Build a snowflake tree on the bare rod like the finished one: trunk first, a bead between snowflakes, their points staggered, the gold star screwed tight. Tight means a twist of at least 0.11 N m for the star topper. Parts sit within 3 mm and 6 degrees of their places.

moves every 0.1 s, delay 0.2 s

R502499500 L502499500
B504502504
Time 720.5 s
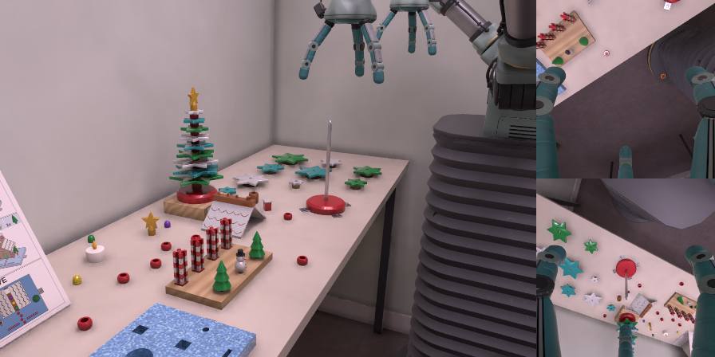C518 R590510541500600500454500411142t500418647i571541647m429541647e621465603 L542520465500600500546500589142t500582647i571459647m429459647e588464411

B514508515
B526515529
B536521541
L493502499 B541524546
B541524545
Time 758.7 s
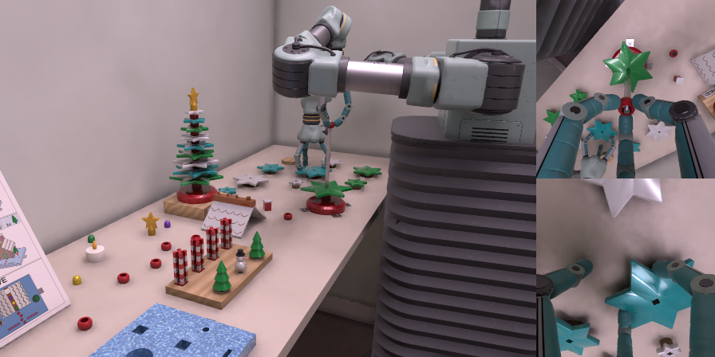C518 R541611622500600496522496403074t500453646i539520646m461520646e603527646 L546556538504600500439502421017t500517646i513492646m485492647e520519476

Ri504503500m495504500
Ri499500500m501500500
Ri498498500
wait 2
Rt500503500i496497500m505497500 L500501498504500497500
L499504497508499493500
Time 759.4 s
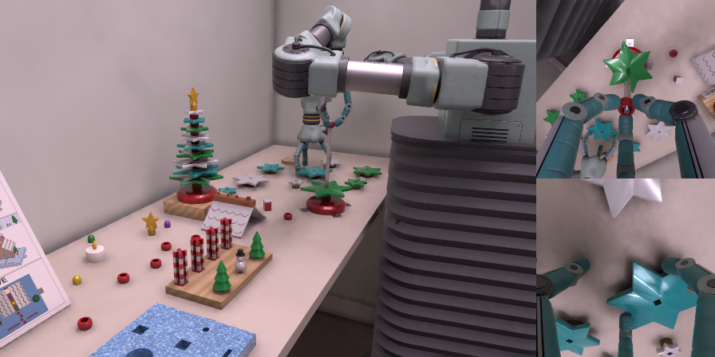C518 R541611623500600496522496403093t500446647i547527647m453527646e603527646 L546556538504600500439502421017t500517646i513492646m485492647e520519476

R501498499t500503500i496498500 L499509496514499489500
Rt500504500i495498500m504497500 L498511495517499487500
Rt500504500i495498500m504498500 L498513496519500486500
Rt500504500i496498500m504498500 L499513496519499485500
Rt500505500i496497500m504498500 L499514496519499485500t499495498m513507493
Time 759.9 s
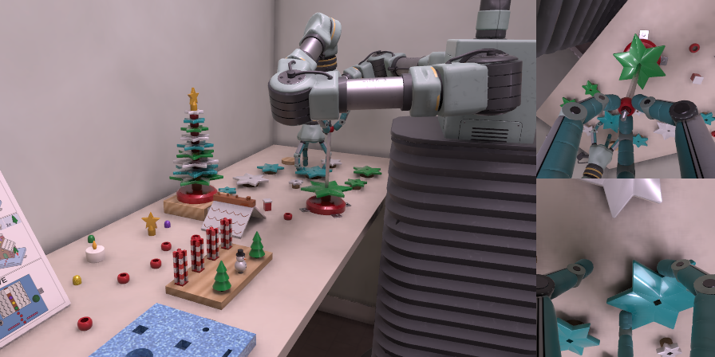C518 R541611622500600496522496403080t500451647i541524647m459524646e603527646 L545560538520596521443529423017t500516645i513492647m485491647e519536465

Rt500505500i496497500m504498500 L499516497518499485500
Rt500505500i500501500m500501500 L500519498515500487500
Rt500505500i500501500m500501500 L500523498510500491500t499497500i489506494m513509493
Rt500506500 L501528500501500499500e510523495
Rt500506500 L503533502492501506500
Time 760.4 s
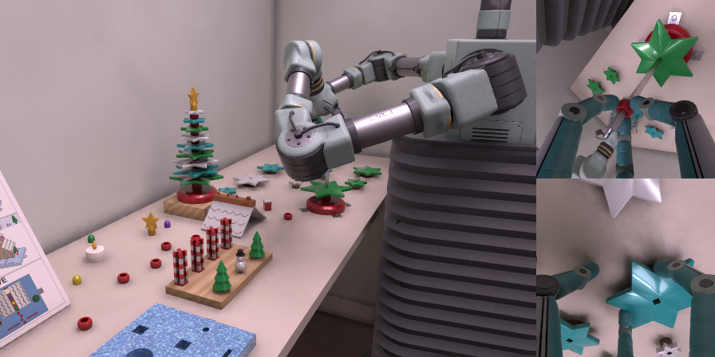C518 R541611622500600496522496403074t500458647i540523647m460523647e604527646 L545567537537581545453559434017t500514644i514490647m485489647e525559453

Rt500506500 L503540502491501507500t499499500i488507493m513511492
Rt500506500 L502545501
Rt500506500 L501548500
Rt500506500 L501546499t499496499i488504495
Rt500506500 L501536499
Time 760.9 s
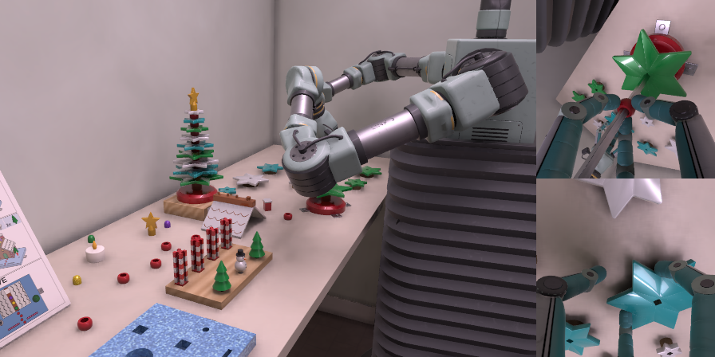C518 R541611623500600496522496403068t500468647i540523647m460523647e603527646 L545585538533586538449550430017t500517645i514492646m485491647e528566452

Rt500506500 L501524499
Rt500506500 L501512499
Rt500506500
Rt500506500
Rt500506500
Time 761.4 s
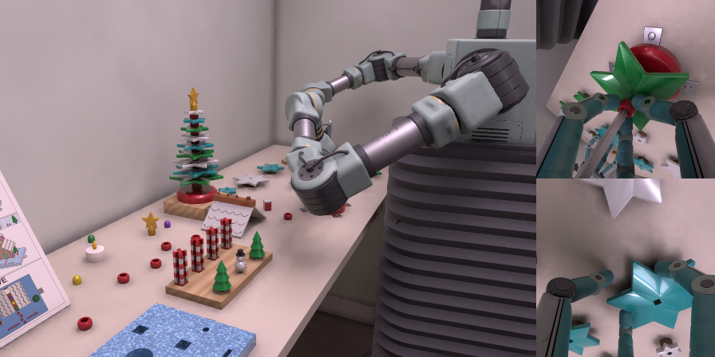C518 R541611623500600496522496403062t500477647i540523647m460523647e603527646 L545596538533587538449550430017t500517646i513492647m485491647e531571450

Rt500506500
Rt500506500
Rt500506500
Rt500506500
Rt500506500
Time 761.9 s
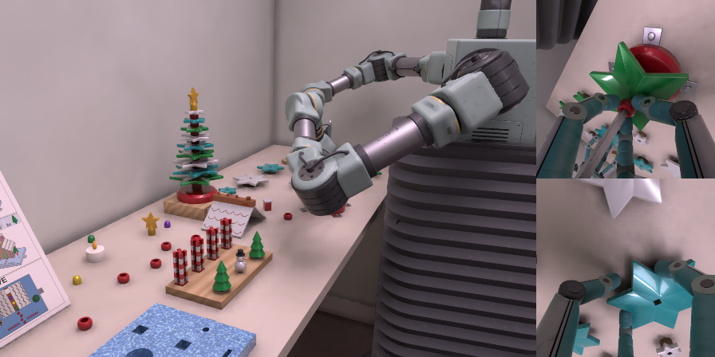C518 R541611623500600496522496403055t500486647i540523647m460523647e603527646 L545596538533587538449550430017t500517645i513492647m485491647e531571450

Rt500506499
hold
Rt500503497i495497499m505497499
Rt500506496i489494498m511493498
Rt500509494i483490496m517490496 Lm514507492
Rm516492497
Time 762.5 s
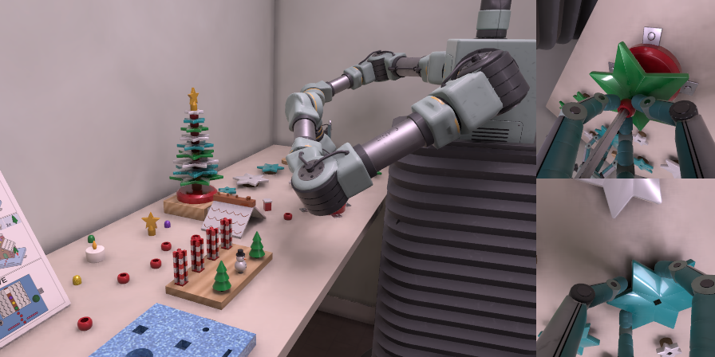C518 R541611623500600496522496403048t500495645i540522646m460522646e603527646 L545596538533587538449550430017t500517645i513492647m485491647e531571450

Rt500505497i484494497
Rt500504498
R501497499 Lt499497499i491503496m511506495
R501488499 L500498499t500499500i497501499m504502499
R500475497501499500500m516495497 L500497499t500501500i501500500m499500500
R499459490501496500500e497477499 L499494497t500502500i502499500m498499500e499498501
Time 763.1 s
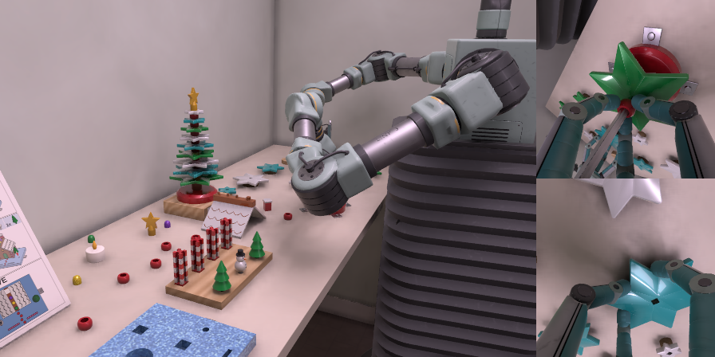C518 R541611623500600496522496403042t500498643i538519646m461519646e604526646 L545596538533587538449550430018t500517645i513492647m485491647e531571450

R499447481500492499500e495469497 L497490496t500504500i502498500m497499500
R498441474500488499500i484495497 L494482492t500505500i503498499m497498499
R498441469500484499500 L491475488t500506500i507496499m495497499
R498443466500481499500 L486468481t500504501m496498500
R497445464500479499500 L480463475500501501500t500503501i504498500m497499500
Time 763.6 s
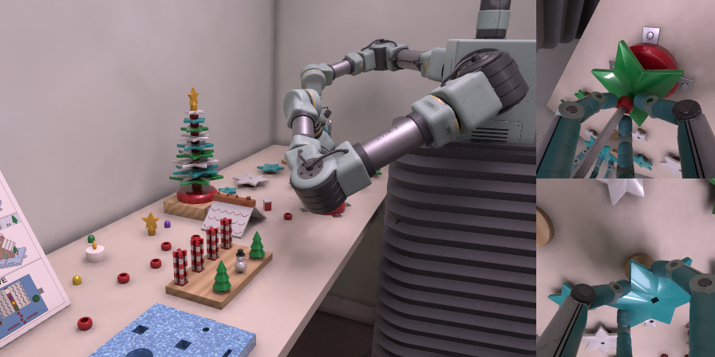C518 R540590616501600497533497406042t500499643i538519646m462519646e602513645 L543592536533586538449550430026t500522646i517490647m481489647e530568449

R497446463500477498500 L469460466498502503500
R497447462500475498500 L459458458497504506500
R497448460500473498500 L450463453495505508500
R497449458499472498500m516496497 L444469452494506509500
R496450456499471498500i484496497 L439480453493507510500
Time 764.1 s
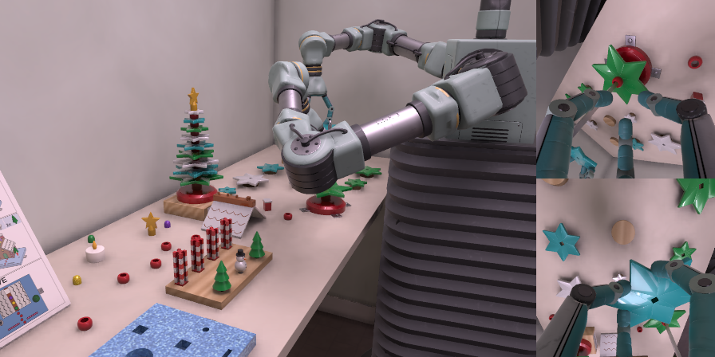C518 R539565599504600498565496424042t500499643i538519646m462519646e595498638 L530575521529589535444546431035t500525647i522487647m478487646e524550436

R496453455499471498500 L436489455492509511500
R496456452499471498500i483496497 L434501458491510512500
R496460449499472498500 L433509462490510513500
R495467445498474498500t500503499 L433520465490509513500
R495475442498476498500m517495497 L435529468490509512500
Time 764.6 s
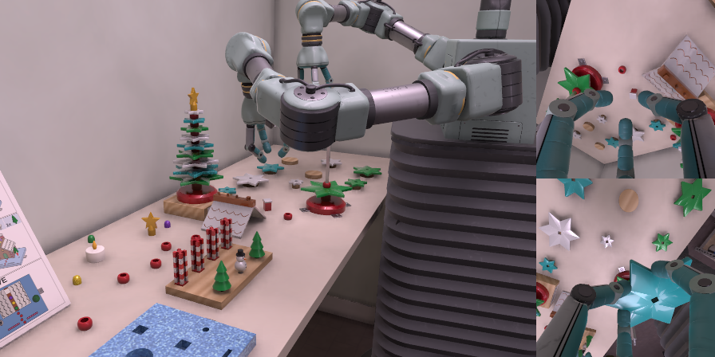C518 R537543578508600500592493462042t500499643i538520646m462519646e585483623 L500570499518596520429527435035t500526647i522487647m478487646e523530428

R495489440498479498500 L439540471491509510500
R495502440498481498500 L445548475492508509500
R496518444498483499500 L457555482493507508500
R497527451498486499500 L470557488494505507500
R499527465499491500500m517496496 L485547495496503505500
